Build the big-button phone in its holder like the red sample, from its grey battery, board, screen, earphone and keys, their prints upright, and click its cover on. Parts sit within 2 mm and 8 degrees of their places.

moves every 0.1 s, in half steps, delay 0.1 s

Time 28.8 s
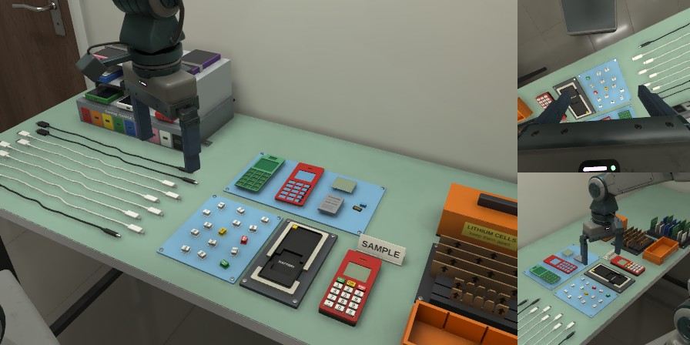C534 R467590396501600500432500573110e423497328

hold
B503500506
B511500521
B520501540
B527501553
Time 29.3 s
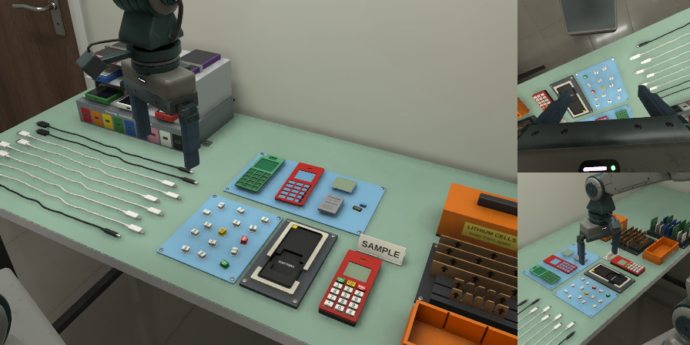C534 R465590402500600501428500569110e425497332

R499500503 B529501555
R498500501 B525501548
B517501535
B507500515
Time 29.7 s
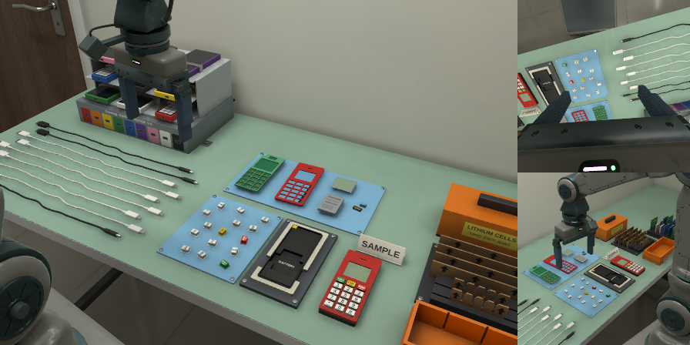C534 R459590418500600500419500558110e429498342

R501498497
hold
hold
hold
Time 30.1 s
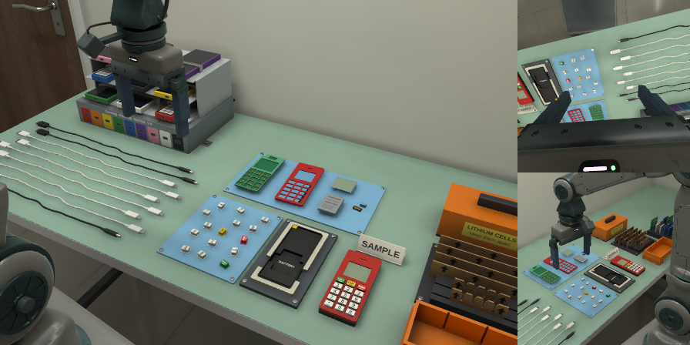C534 R459590417500600501418500558110e429497342

hold
hold
hold
R523512504500512500460
R550524508498526501460
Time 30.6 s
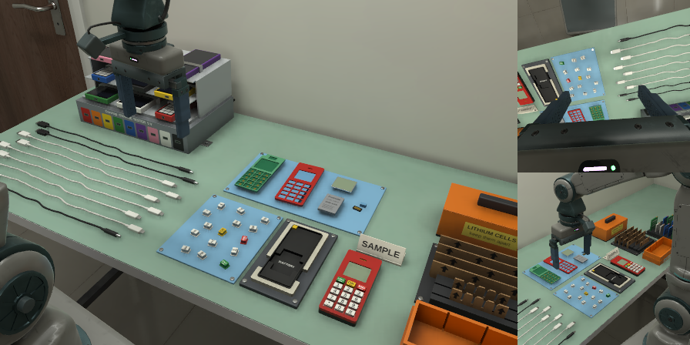C534 R459590417500600501419500559107e430498343

R579540514498542501469
R599550520500552500500
R607554521500556500500
R609556518500558500500
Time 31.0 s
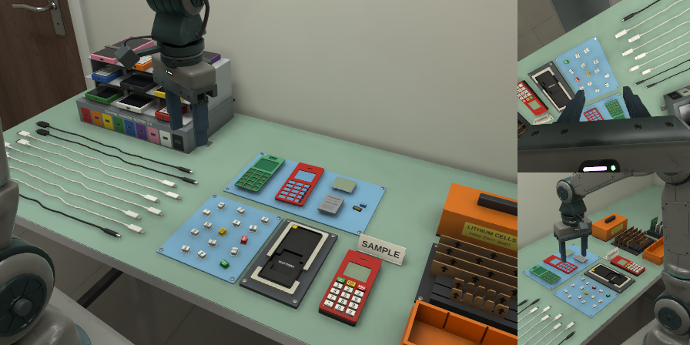C534 R477599421500600500443500582061e440501356

R609556518502558499500
R609558518501558497500
R607560521499558498500
R607560521499558498500
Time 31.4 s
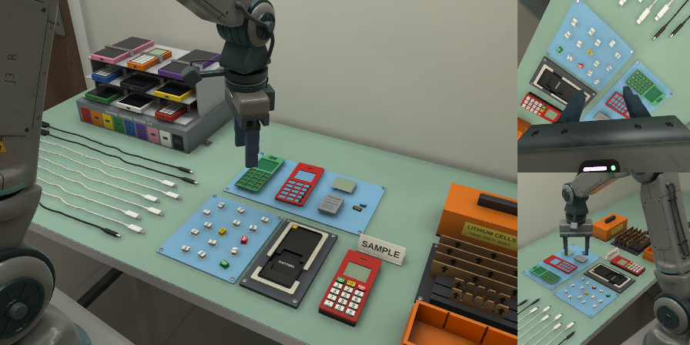C534 R501612424500600500483500599061e453509371

R609562520502558499500
R607564519502556499500
R596562518499552498500
R583556517499546498500
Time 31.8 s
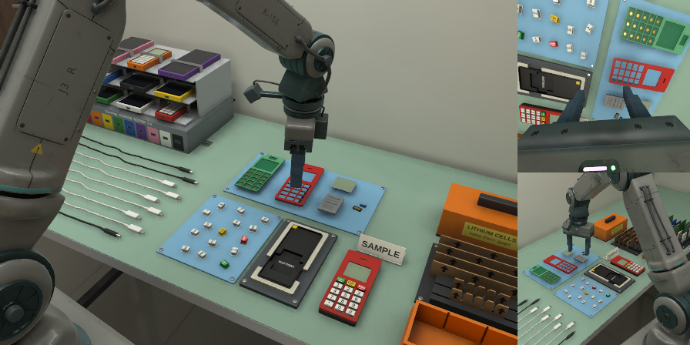C534 R524626428499600500526500597061e468522384

R562546512502534499500
R543536508502522499500
R521518505501512497500
hold
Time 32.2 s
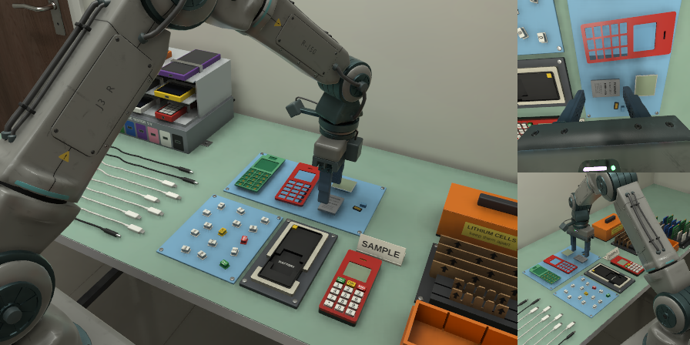C534 R537635430499600500547500588061e475531389

R500498500
hold
hold
hold
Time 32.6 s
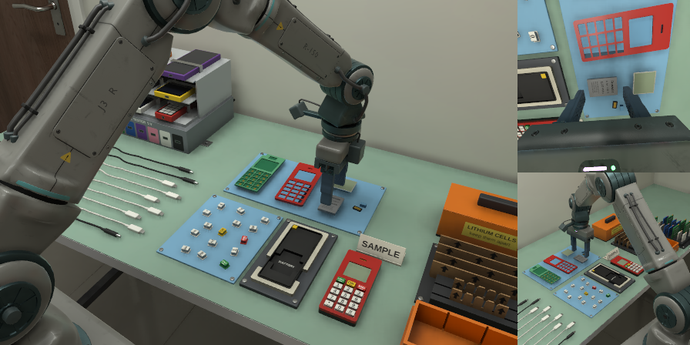C534 R537635431500600500548500588061e474531389

R497520499
R499538498500498500500
R499534498
R500516500
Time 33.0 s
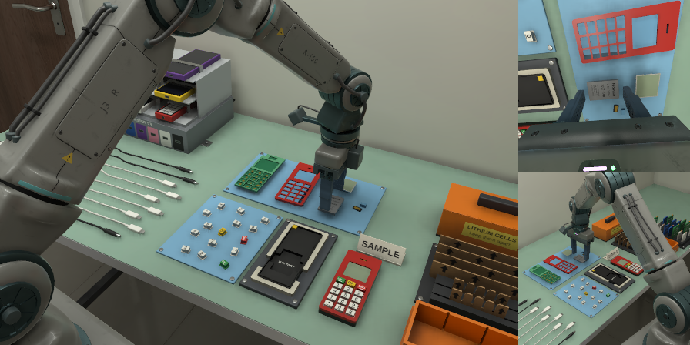C534 R537640430500600500547500588061e476533391

hold
R500502500
R500500500500500500489
hold
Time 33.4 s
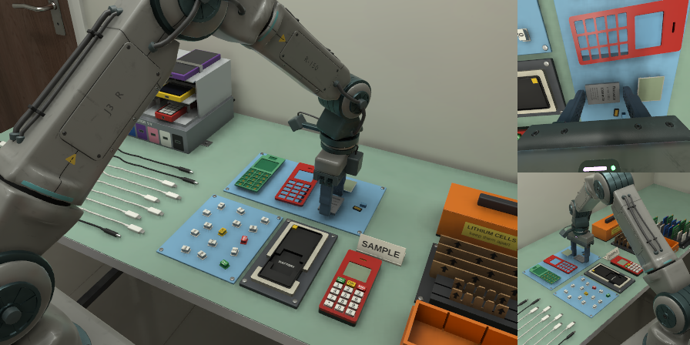C534 R537641430500600500547500588061e476533391

R500500500
hold
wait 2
R500492500
R499482496
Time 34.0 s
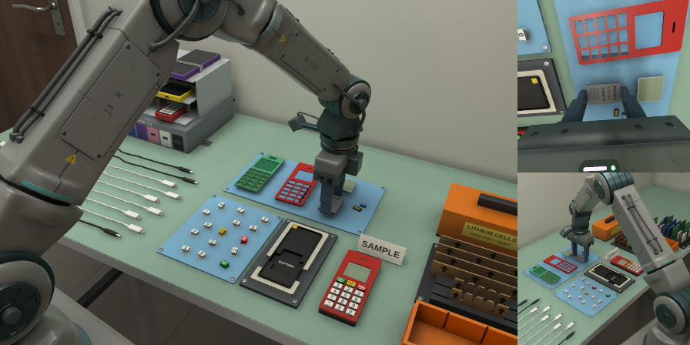C534 R537641430500600500547500588053e476533391

R489468481
R475462460
R461474433
R450490416
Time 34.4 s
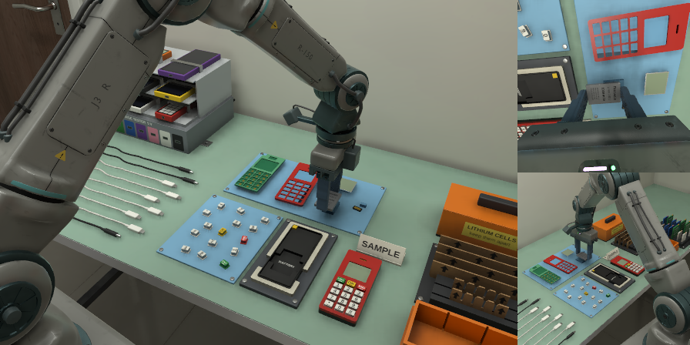C534 R532635422501600500547499588053e471524385

R445498407
R445500407
R445504407
R446508411
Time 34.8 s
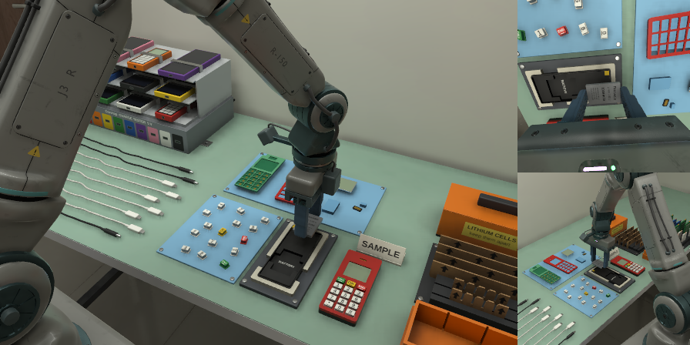C534 R520635402501600501547499588053e464514374

R457514428
R470518451
R485514478
hold
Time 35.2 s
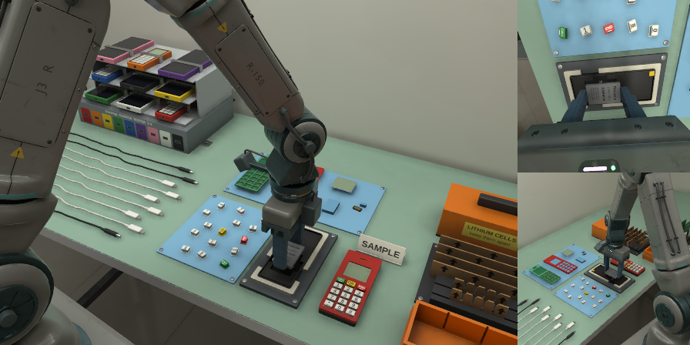C534 R513638391500600500547499588053e462511369

R500500500
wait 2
R500506500499500509500
R498510501497500516500
R500512500498500513500
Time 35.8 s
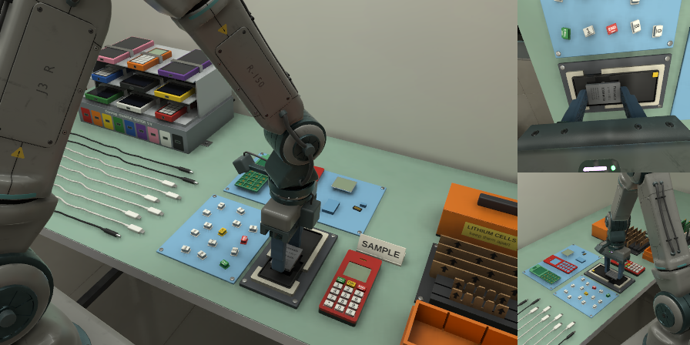C534 R512639391496600500547502588053e465513370

R500508500
R500504500500500500500
R501502502501500496500
R500502500501500491500
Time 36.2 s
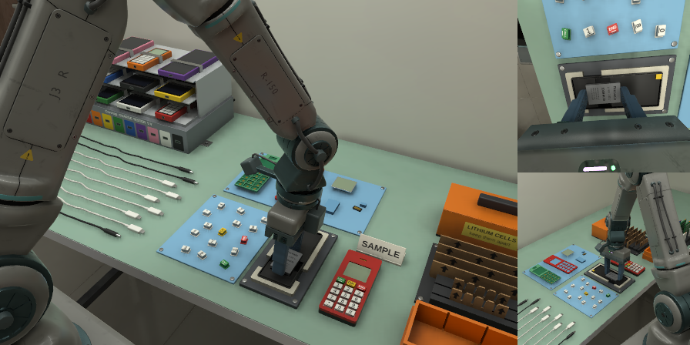C534 R513641391493600499547504588053e466513370

R500504500502500487500
hold
R500500500501500496500
hold
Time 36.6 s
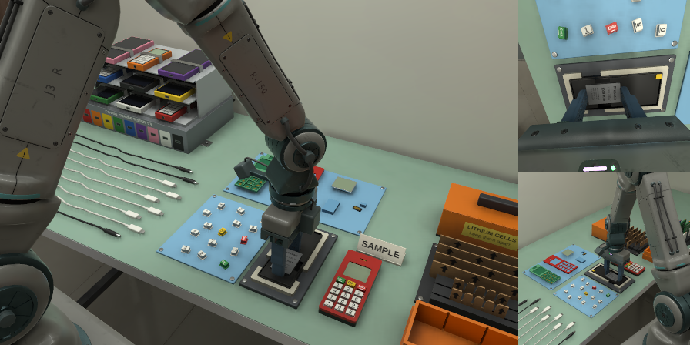C534 R512641391499600500547500588053e464512370

hold
R500500500500500500505
hold
hold
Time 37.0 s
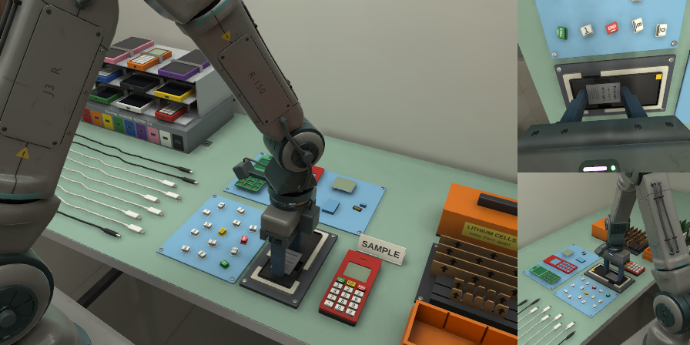C534 R512641391500600500547500588058e464512370

hold
R502492499
R501484504500496500503
R497476527500482500500
R490474555500464500500
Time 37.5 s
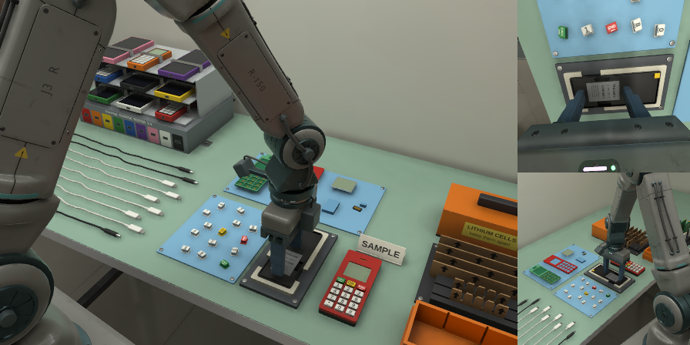C534 R513639392500600500545500589061e462511370

R485482588500442500500
R481494613501424502500
R479500625501418502500
R480500626500416500500
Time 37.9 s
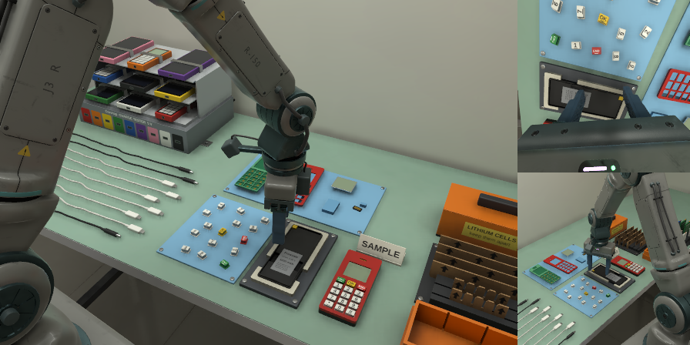C534 R509636412499600500499500600061e462514376

R479500625502416499500
R480502626502418499500
R479504625503418501500
R480508620503420501500
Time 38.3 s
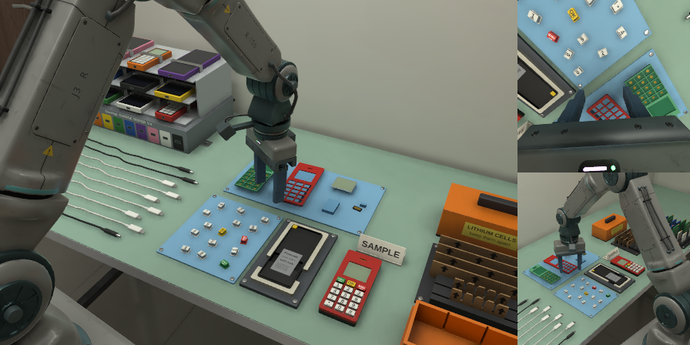C534 R505636440500600500440500580061e466523387

R485514595502436499500
R490518565500456500500
R495512534500478500500
hold
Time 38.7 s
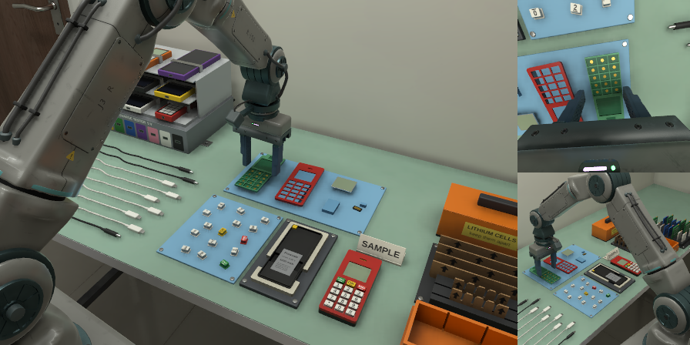C534 R502639459499600499412500548061e469531395

hold
hold
hold
hold
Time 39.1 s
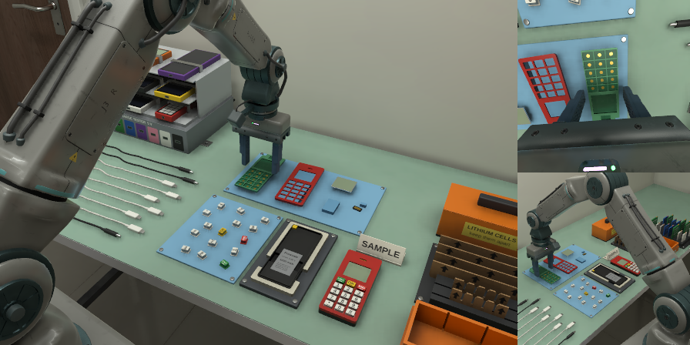C534 R502639459500600500412500547061e469531395

hold
hold
R499500498
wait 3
R503506501
R503514501
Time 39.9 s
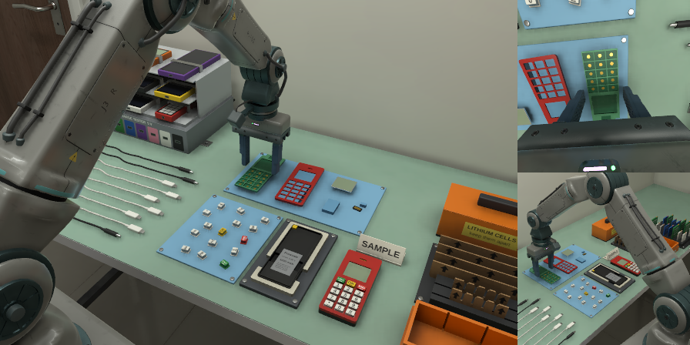C534 R502639459500600500412500547061e469531395

R503514501
R500510500
hold
hold
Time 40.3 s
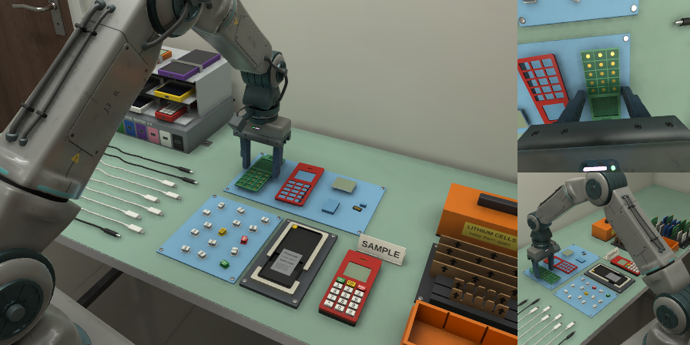C534 R502642459500600500412500547061e469533396

R500500500500500500489
hold
hold
hold
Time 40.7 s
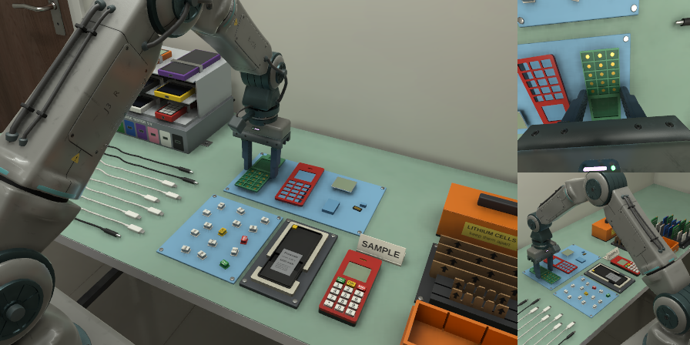C534 R502642459500600500412500547053e469533396

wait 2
R502490499
R502480495
R506468476
R510464452
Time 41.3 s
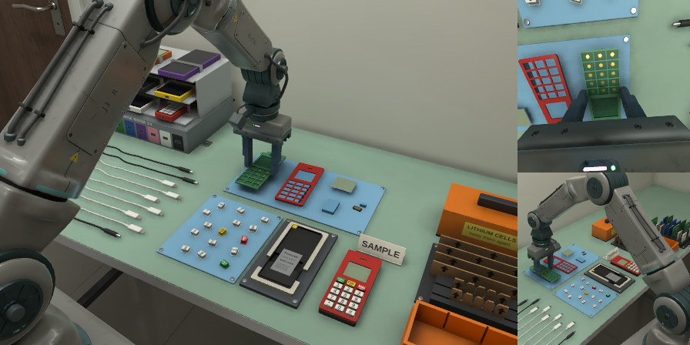C534 R503638457500600500412500547053e469530393

R518474421
R523490398
R526498389
R523500387
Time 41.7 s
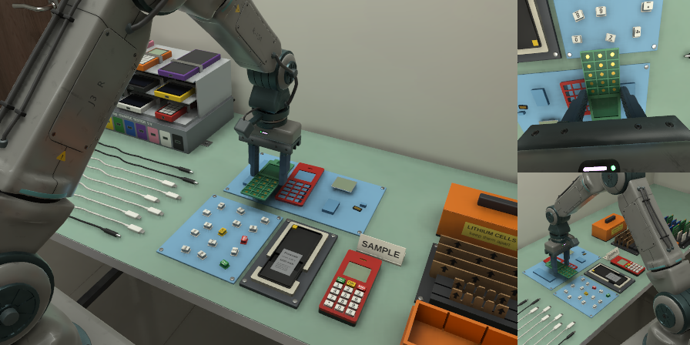C534 R508635436500600500412500547053e469520381

R523500387
R526500389500500500500
R526504389
R523510394
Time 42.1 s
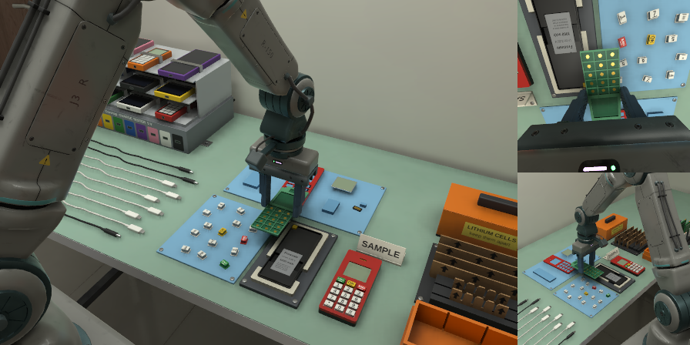C534 R513635412500600500412500547053e470514368

R518516415
R513520442
R506516470
hold
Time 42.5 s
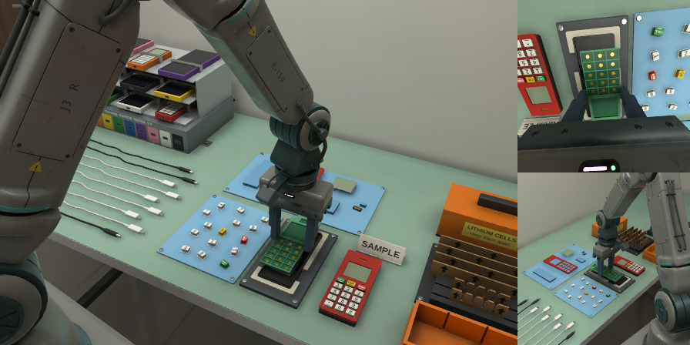C534 R515639398500600500412500547053e472513362

hold
hold
hold
R501500491
R498502484
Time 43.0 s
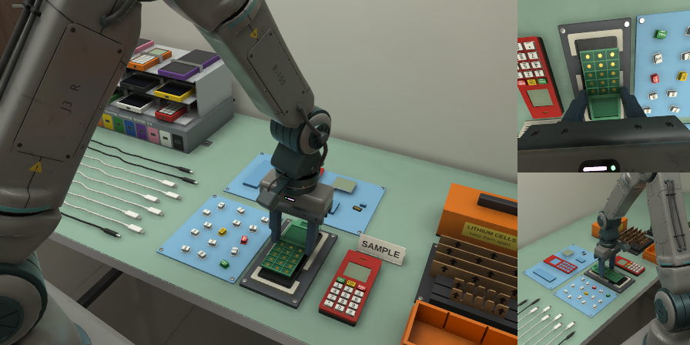C534 R515639398500600500412500547053e472513362

R498500484502500506500
R497500491502500510500
R498504494
R499506498
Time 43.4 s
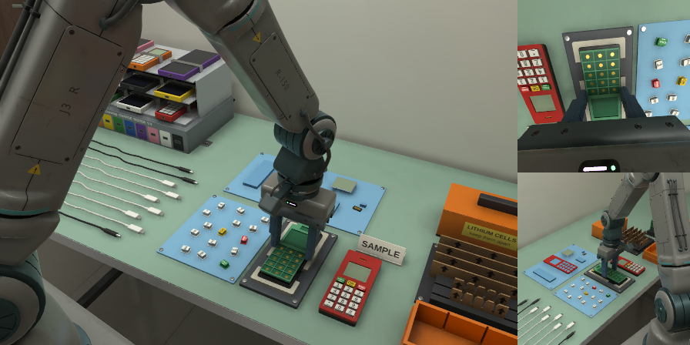C534 R515639395496600501412496547053e473513360

R500504500
R503502501
R503502501501500496500
R501502502499500492500
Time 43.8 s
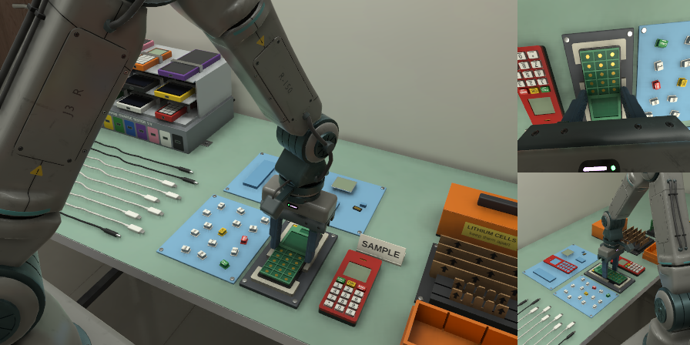C534 R515640395496600501412496547053e473514361

hold
hold
hold
R499496498501500504500
